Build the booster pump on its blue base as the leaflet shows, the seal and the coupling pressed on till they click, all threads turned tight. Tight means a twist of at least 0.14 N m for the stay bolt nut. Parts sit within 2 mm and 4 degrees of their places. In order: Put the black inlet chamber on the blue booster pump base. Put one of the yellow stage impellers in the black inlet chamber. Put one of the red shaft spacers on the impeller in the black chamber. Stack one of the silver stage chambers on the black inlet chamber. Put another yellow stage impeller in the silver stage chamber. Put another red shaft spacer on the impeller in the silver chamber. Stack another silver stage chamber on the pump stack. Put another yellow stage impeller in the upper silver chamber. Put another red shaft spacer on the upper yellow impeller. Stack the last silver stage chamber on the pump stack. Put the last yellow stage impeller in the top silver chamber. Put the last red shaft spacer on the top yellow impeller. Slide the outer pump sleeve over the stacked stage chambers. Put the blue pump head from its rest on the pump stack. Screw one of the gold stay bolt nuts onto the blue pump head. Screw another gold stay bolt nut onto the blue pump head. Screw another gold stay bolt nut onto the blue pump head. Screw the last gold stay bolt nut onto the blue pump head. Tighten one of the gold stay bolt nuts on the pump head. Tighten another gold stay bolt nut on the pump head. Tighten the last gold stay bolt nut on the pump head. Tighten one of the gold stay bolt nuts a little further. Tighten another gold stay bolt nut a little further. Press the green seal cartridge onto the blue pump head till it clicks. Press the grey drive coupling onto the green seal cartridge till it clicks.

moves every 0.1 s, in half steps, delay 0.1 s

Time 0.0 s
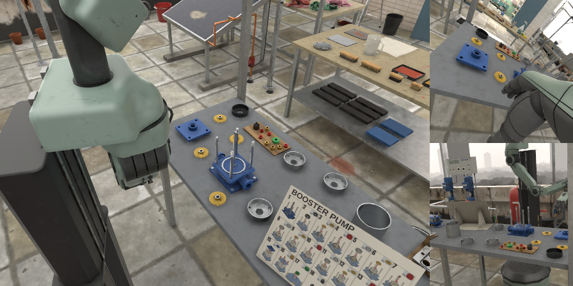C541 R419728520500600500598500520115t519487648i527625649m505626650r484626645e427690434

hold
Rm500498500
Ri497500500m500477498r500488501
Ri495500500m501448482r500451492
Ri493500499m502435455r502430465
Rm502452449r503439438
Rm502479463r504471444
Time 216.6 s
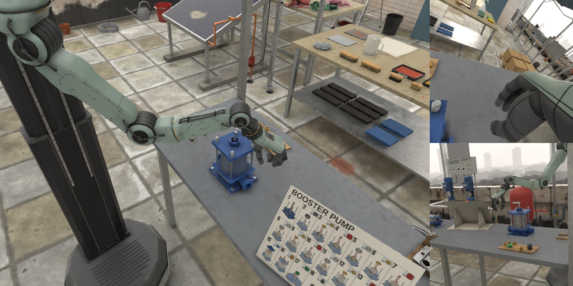C541 R552710466499600501600501497030t520532649i531581650m508581650r486549580e437666466

R501506496
R498502500
hold
hold
hold
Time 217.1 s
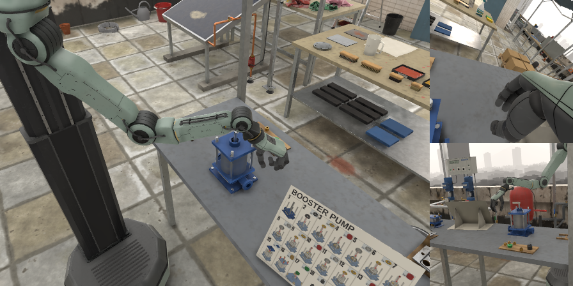C541 R552711465500600501600500497030t520532649i531581650m508581650r486549580e436666465

hold
R500500500
hold
hold
hold
R500500500 B503500504
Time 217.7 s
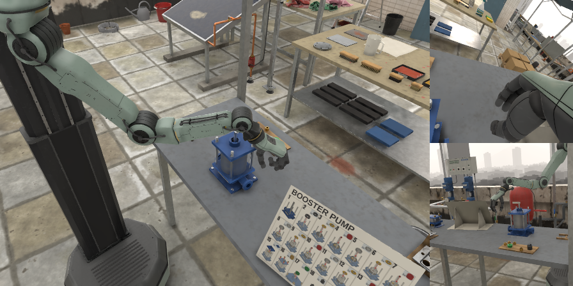C541 R552711465500600501600500497030t520532649i531581650m508581650r486549580e437666465

B507500512
B513500521
R502502500 B518500529
R504502501 B522501536
B526501543
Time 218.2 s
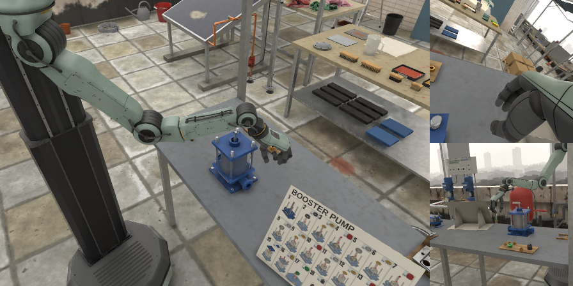C541 R559711480500600501600500507030t520532649i531581650m508581650r486549580e443666467

B531501548
B534502553
R500502500 B536502559
B538502560
B540502562
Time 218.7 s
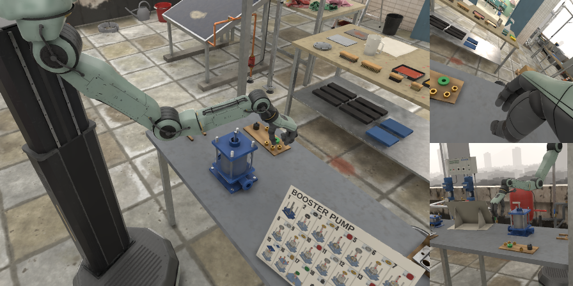C541 R569711507500600501596500526030t520532649i531581650m508581650r486549580e459666473

R500500502 B540503565
B540503565
B540503562
B539502559
B536502557
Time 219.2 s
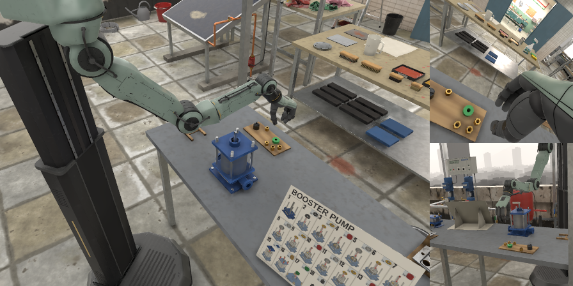C541 R574711548499600500586500551030t520532649i531581650m508581650r486549580e475666484

B534502554
R498498500 B531502549
B527502542
B522501535
R500498498 B518501527
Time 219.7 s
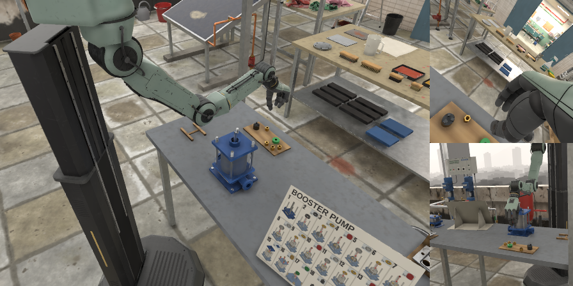C541 R571711574499600500576500565030t520532649i531581650m508581650r486549580e485666495

R499498496 B513501521
B508501514
R500500498
R500498498
hold
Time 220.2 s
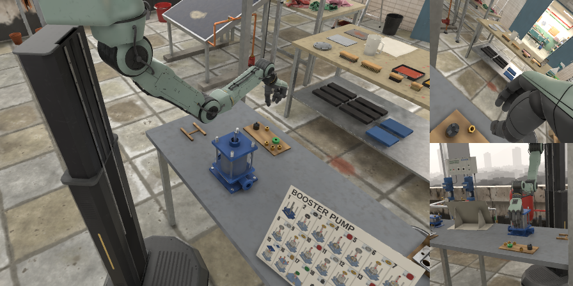C541 R570711578499600500574500568030t520532649i531581650m508581650r486549580e487666497

hold
hold
hold
R498532502 B500500500
R497564503
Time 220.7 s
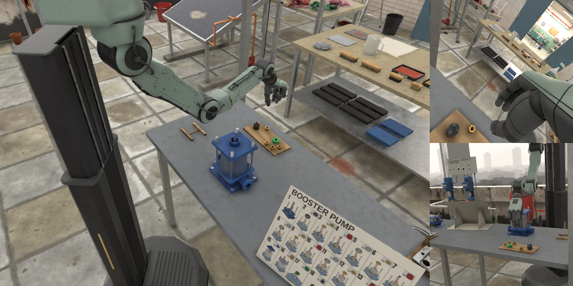C541 R570714578499600500574500568030t520532649i531581650m508581650r486549580e487666497

R497590503
R499598504500502498500
R497590505
R497568505
R498536502
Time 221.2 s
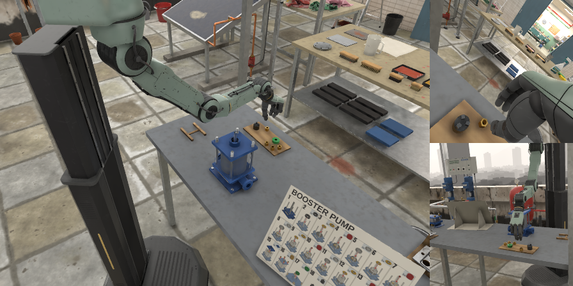C541 R569737579499600499574501567030t520532649i531581650m508581650r486549580e487665498

R498510500
hold
hold
hold
hold
R502528500
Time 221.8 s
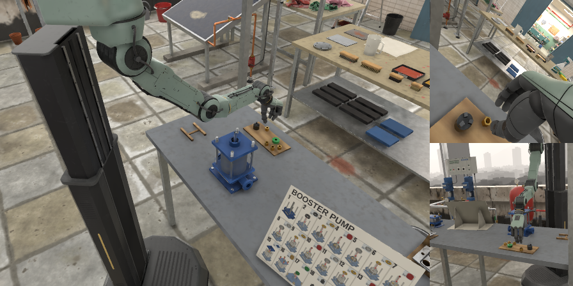C541 R569739579500600500574500567030t520532649i531581650m508581650r486549580e487665498

R502554500500498500500
R500560500
R500554500
R500538500
R500522500
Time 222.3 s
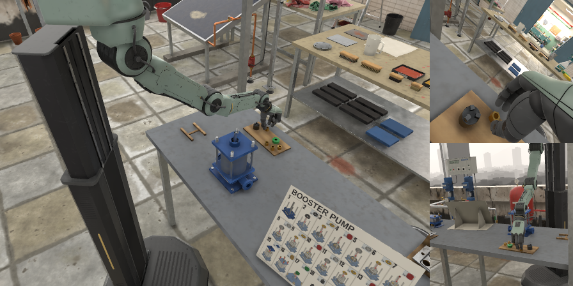C541 R569752579500600500574500568030t520532649i531581650m508581650r486549580e493658503

R500510498
hold
Rt500499500
Rt500501500i500498500m500498500
Rt500505500i500494500m500494500
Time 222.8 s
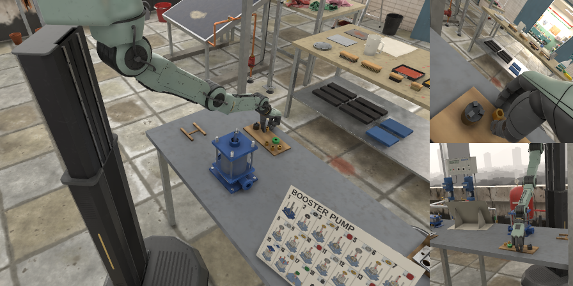C541 R569754579500600500574500568030t520532648i531581650m508581650r486549580e494656504

Rt500508500i500491500m500491500
Rt500511500i500489500m500489500
Rt500503499i500498499m500498499r500500499
Rt500506498i499497498m499498498r500500497
Rt501510497i499495498m499498498r500500496
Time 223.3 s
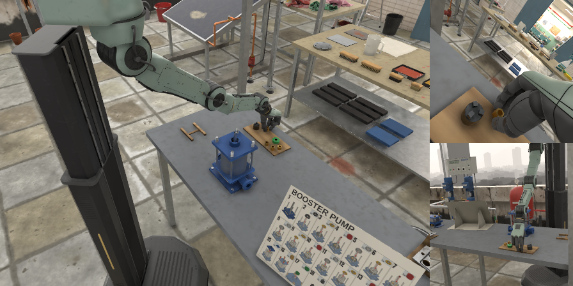C541 R569754579500600500574500568013t519540648i530573650m508571649r486549578e494656504

Rt501509498
Rm500497499r500500497
Rt501508498i499493498m500497499r500500497
Rr500500497
Rt501507498i499494498r500501497
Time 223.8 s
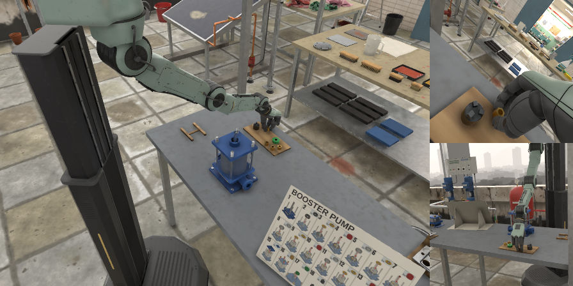C541 R569754579500600500574500568011t519541648i531573650m508570649r486549574e494656504

Rt501505499m500499500r500501497
Rr500501497
Ri499495499r500501497
Rr500501497
hold
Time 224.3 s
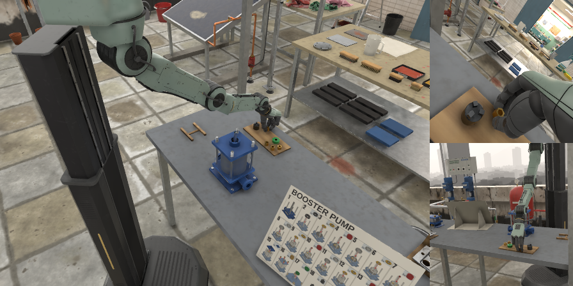C541 R569754579500600500574500568012t519540648i531572650m508570649r486551569e494656504

R500500498
hold
hold
R500484498
R499466496
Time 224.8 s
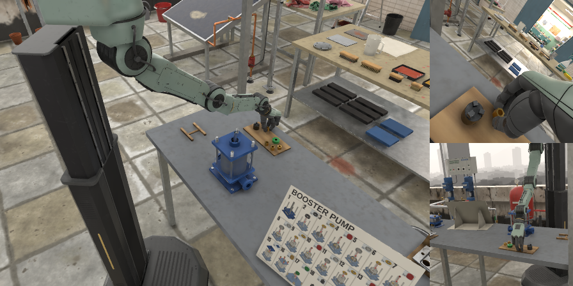C541 R569753579500600500574500568012t519540648i531572650m508570649r486551568e492659502

R497458495
R495460487t502508498i499494498m500497499r500501499
R490466473t503509498
R486470462
R485470456
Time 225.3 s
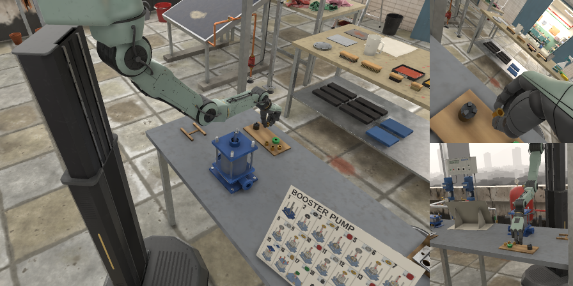C541 R567742573500600500574500568011t520541648i531572650m508569649r486552567e484670493

R484468452i499493498
R480464445t501509497
R477462438
R474458428
R472452418
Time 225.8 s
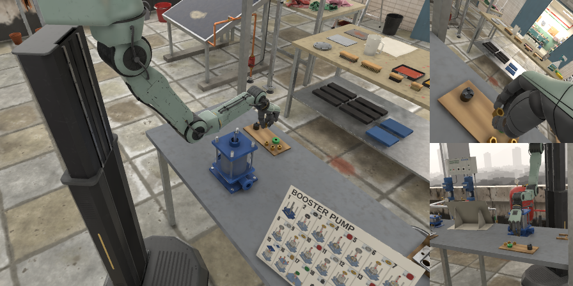C541 R560730554501600500574499568011t520541648i531572650m508569649r486552567e473680480

R469448411
R467450411498498502500
R469450411
R471450410
R469450411
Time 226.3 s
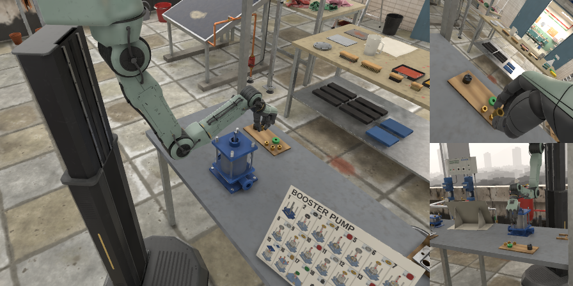C541 R551717532500600501573499568011t520541648i531572650m508569649r486552567e462687466

R469450411
R469450411498498500500
R471450410
R469454411
R469456411
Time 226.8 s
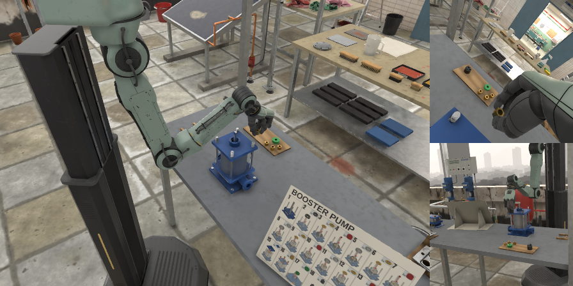C541 R542703507501600501573499569011t520541648i531572650m508569649r486552567e453690458

R476472423
R483494446
R492504471
Rt501507498
Rt501505499i499494498m500499499
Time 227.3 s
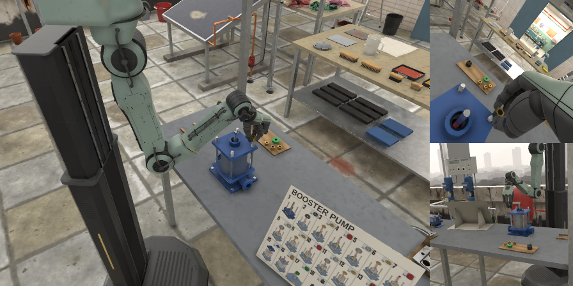C541 R538700494501600500573499569011t520541648i531572650m508569649r486552567e449691455

hold
Ri499495498
R502504500500498502500
R504512499
R504514499
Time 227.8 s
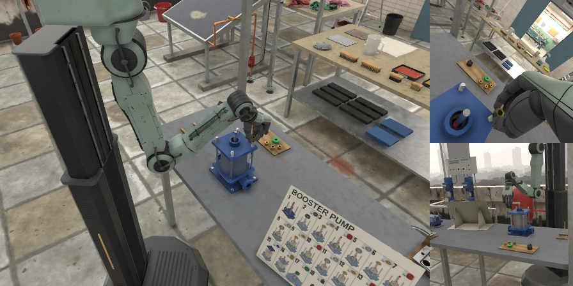C541 R538701494499600500572500569012t520540648i531572650m508569648r486552567e450690455

R502510500
R500510500
R498510500
R500506500
hold
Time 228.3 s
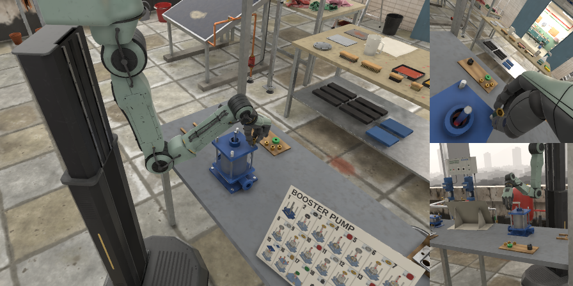C541 R538704494499600500572500569012t520540648i531572650m508569648r486552567e448691454

hold
R500510500
R498520500t501505499i499496499
Rt500502500i500499500m500499500
Rt500499500i500501500m500501500
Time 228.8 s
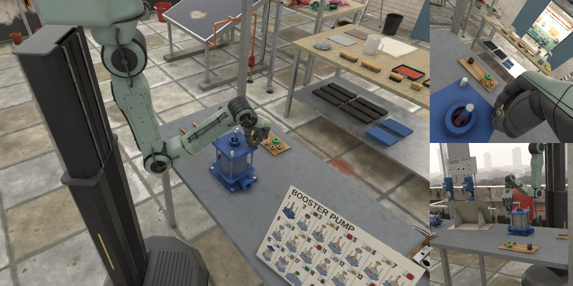C541 R538707494500600500572500569012t520540649i531573650m508569648r486552567e447691454

R500500498
R500498498t500499500i500501500m500501500
R500498500t500499500m500501500
R501498504t500497500i500503500m500503500
R504502528t500493500i500507500m500508501r500499504
R509504551i500506500m500508501r500497507
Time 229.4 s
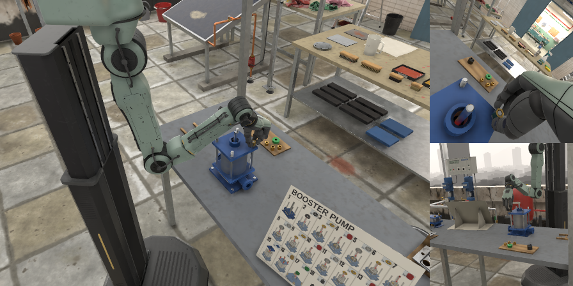C541 R539707497499600500572501569023t518533649i531577650m508574649r486551568e448691455

R525504550t501497500m500507501r500497509
R542502534t501503499r500498508
R546500503t498506499
R539500473t496505499r500500503
R513500454t494501499
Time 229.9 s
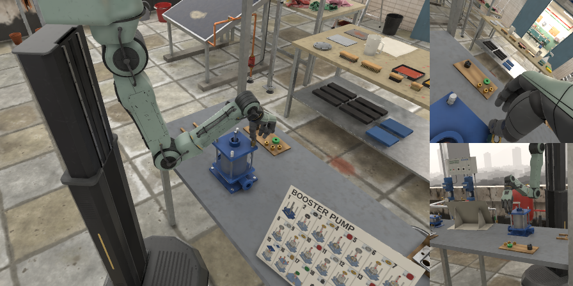C541 R547707502499600500572501569027t523535648i531581650m508581650r486548578e456689457

R482500453t494498500r500500501
R459500472t496495501r500500501
R453500498t499494501
R467502525t502496501
R491502543t505498501
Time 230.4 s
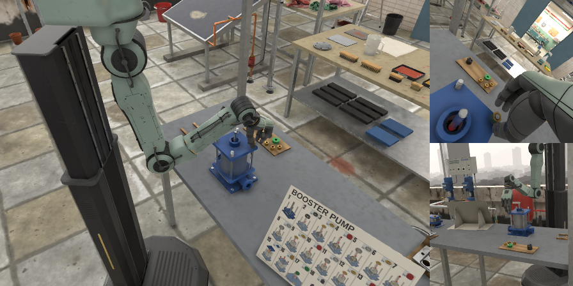C541 R539707498500600500572500569033t514528648i531581650m508581650r486548580e448691455

R519500541t506502500
R541500528t505506499
R546500503t501510499
R538500476t497508499
R513500456t494504500
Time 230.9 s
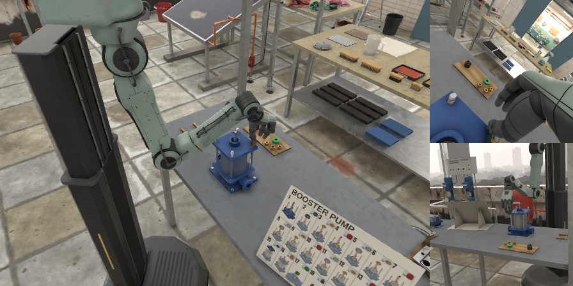C541 R547707502499600500572501569027t525535648i531581650m508581650r486548580e456689457

R484500452t494499500
R461500469t495495501
R452500496t498493501
R465502526t501493501
R487502546t505496501
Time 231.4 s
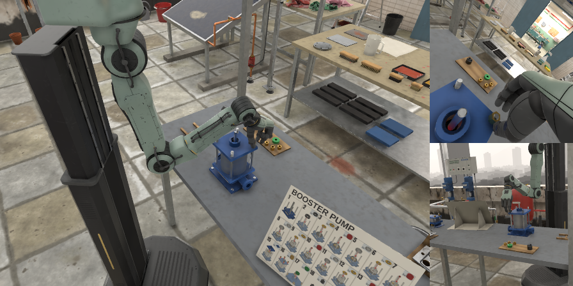C541 R540707497500600500572500569033t513529649i531581650m508581650r486548580e448691455

R517500543t506501500
R541500528t505506499
R547500500t501509499
R539500473t497508499
R511500457t494503500
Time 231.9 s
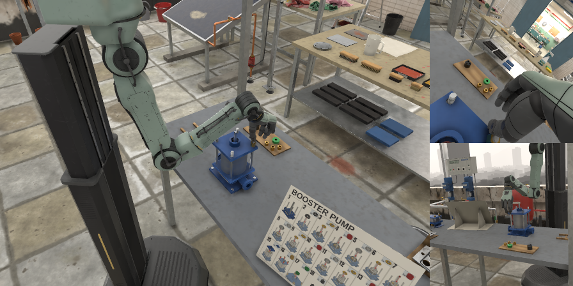C541 R547707502499600500572501569027t524535648i531581650m508581650r486548580e456689457

R482500455t494499500
R461500471t496495501
R454500497t499494501
R467502525t502494501
R487502544t505497501
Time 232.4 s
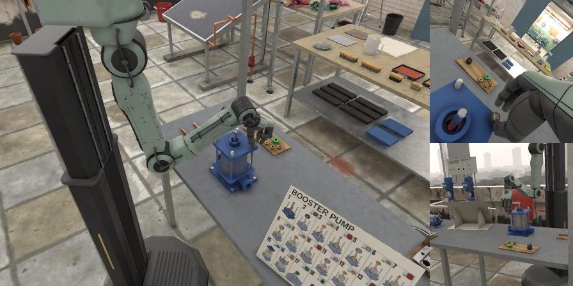C541 R539707499500600500572500569035t514526649i531581650m508581650r486548580e448691455

R517500543t507501500
R541500530t506506499
R547500502t501509499
R537500474t497508499
R511500457t494503499
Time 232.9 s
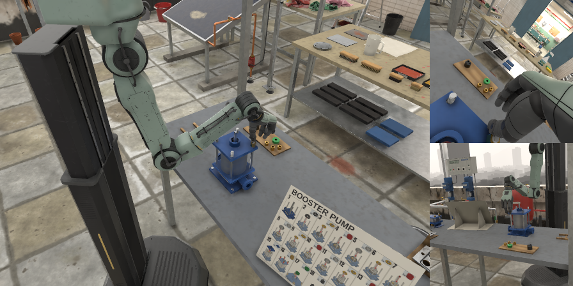C541 R548707501499600500572501569026t523536648i531581650m508581650r486548580e455689457

R484500454t494500500
R464500473t496496501
R456500495t499493502
R463500498t502493501
R474500491t506495501
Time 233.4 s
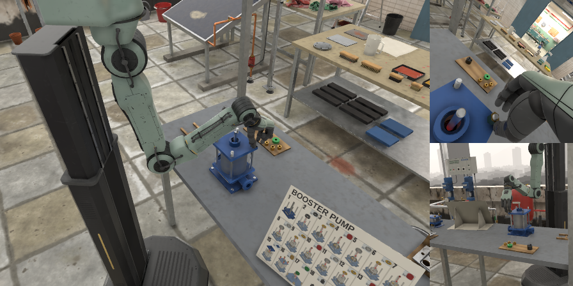C541 R540707496500600500572500569030t516531649i531581650m508581650r486548580e448691454

R486500493
Rt502500500
Rt500502500
hold
R500496500500502500500
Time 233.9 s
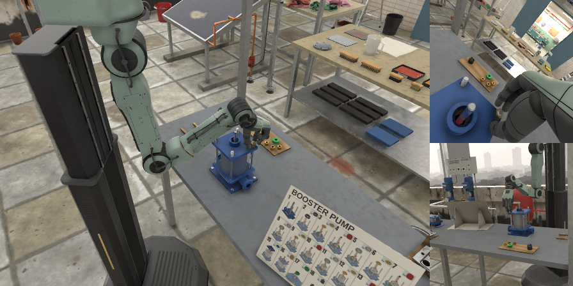C541 R538707495500600500572500569030t519531649i531581650m508581650r486548580e446691454

R500472500500510500500
R500446500500520500500
R503446503500528500500
R508460509500532500500
R516478517500534500500
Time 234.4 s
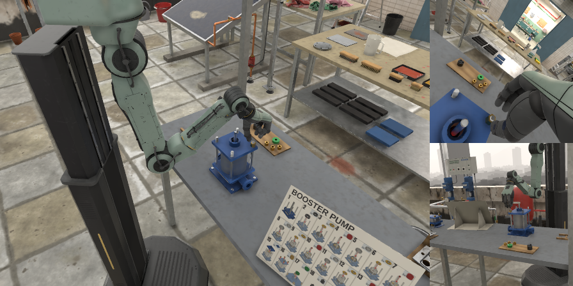C541 R539696495500600500585500553030t519532649i531581650m508581650r486548580e450690456

R524494528500536500500
R533510538500536500500
R541524547500534500500
R548538553500532500500
R552550561500532498500
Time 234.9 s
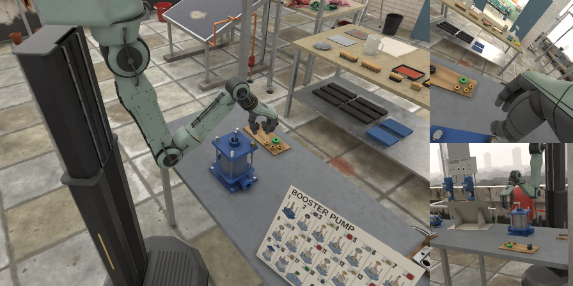C541 R549701506499600500598501522030t519532649i531581650m508581650r486548580e456689462

R554556564500530498500
R554560562500526498500
R554562560500524498500
R552564561500522500500
R549562557502520500500
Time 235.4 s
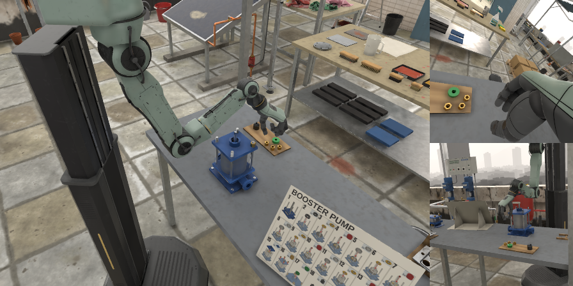C541 R565719525499600500600501494030t519532649i531581650m508581650r486548580e467685473

R548560555502522498500
R543556550500524498500
R538550543500524498500
R535546538502524498500
R529542533502526500500
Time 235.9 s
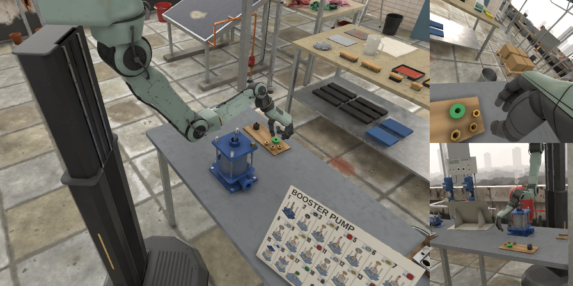C541 R576732537500600500596500473030t519532649i531581650m508581650r486548580e479676486

R524538526500528500500
R516528517500526498500
R506516509500522498500
R500508502500512500500
hold
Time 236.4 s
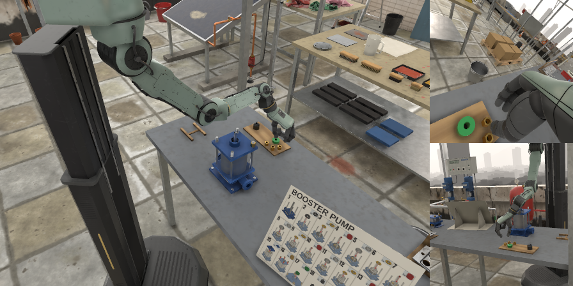C541 R579739542500600500589500454030t519532649i531581650m508581650r486548580e486667496

hold
hold
R500528500502500500500
R500554502
R500560502
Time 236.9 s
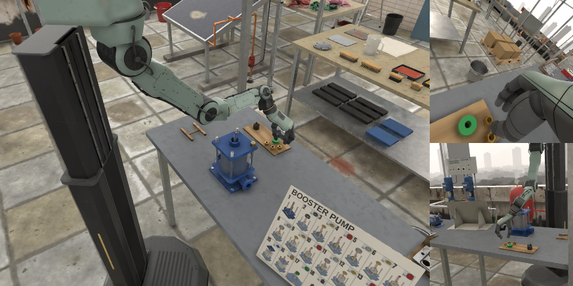C541 R579746542500600500589500454030t519532649i531581650m508581650r486548580e488666497

R500552500
R500538498
R500522500
R498508500
hold
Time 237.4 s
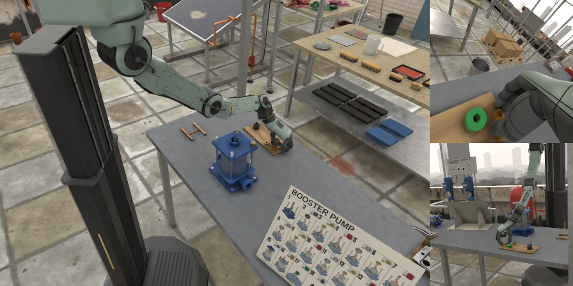C541 R579754542500600501589500454030t519532649i531581650m508581650r486548580e491662500

hold
Rt500502500i500497500m500499500
Rt500506500i500493500m500495500
Rt500509500i500490500m500492500
Rt500510500i499493500m500489500
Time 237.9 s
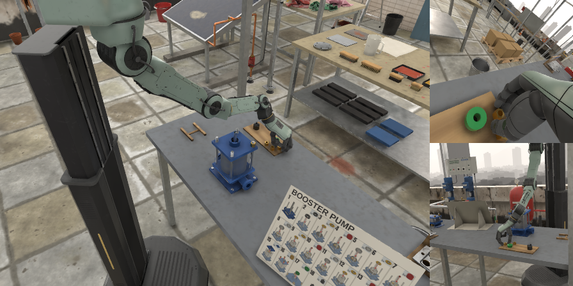C541 R579754542500600501589500454020t519537649i531574650m508576650r486548580e491662499

Rt500505500i499494500m500495500
Rt500499500i499498500m500495500
Rt501504498i499495498m500500499r500500499
Rt501509497i499494498m500499499r500500497
Rr500500496
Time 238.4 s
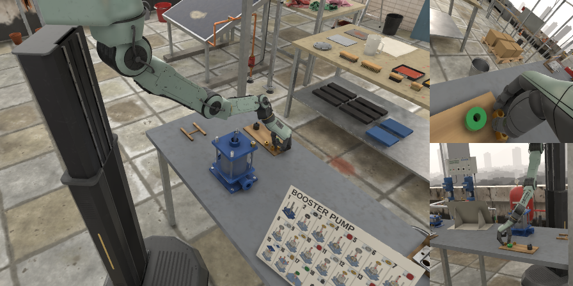C541 R579754542500600501589500454012t519540649i531571650m508571649r486548578e491662499

Rm500498499
Rt502508498r500500497
Rr500500497
Rr500500497
R502496500r500501497
R502476500500498500500r500501497
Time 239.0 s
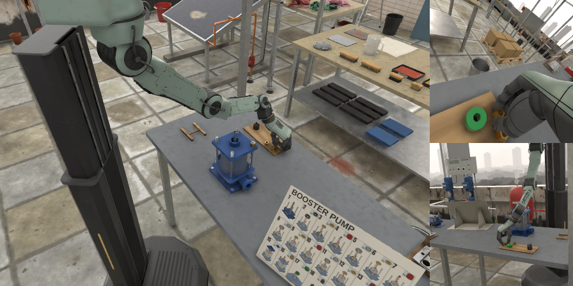C541 R579754542500600501589500454012t519540648i531572651m508571649r487548573e491662499

R500454500500496500500
R496444499500490500500i499494498r500501497
R493444497500480500500t502509498i499493498
R493446495500474500500t502511497m500497498r500501498
R488444492500472500500i499492497r500501498
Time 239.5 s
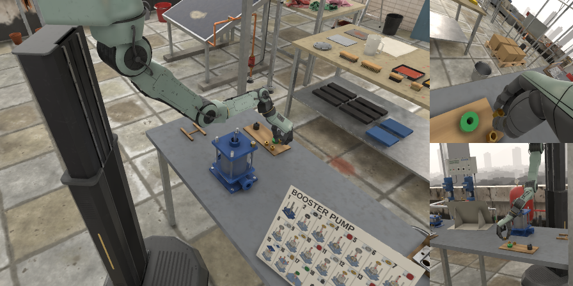C541 R578740541500600501593500464012t519540648i531571651m508571649r486550569e483672491

R481442490500470500500m500497499r500502499
R474442485500468500500r500501499
R466440483500466500500
R459440478500464500500
R451444473500464500500
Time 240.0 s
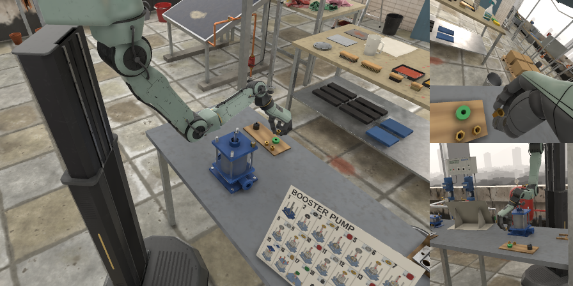C541 R571724538501600501600499494011t519541648i531571650m508570649r486552567e473681480

R442446469498464502500
R434448467498462502500
R425452465500462502500
R420456460500464502500
R417458456500464502500
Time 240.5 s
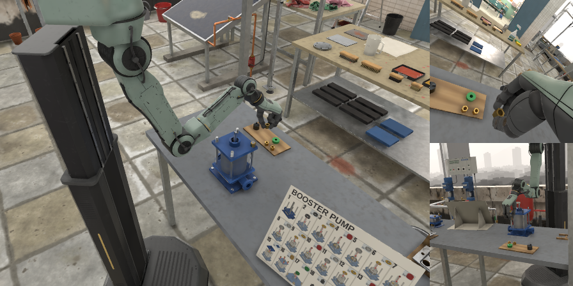C541 R553709529501600501596499530011t519541648i531571650m508570649r486552567e459688468

R415462457498464502500
R418466458498464502500
R418468458498466502500
R413468457498468502500
R411468456500468502500
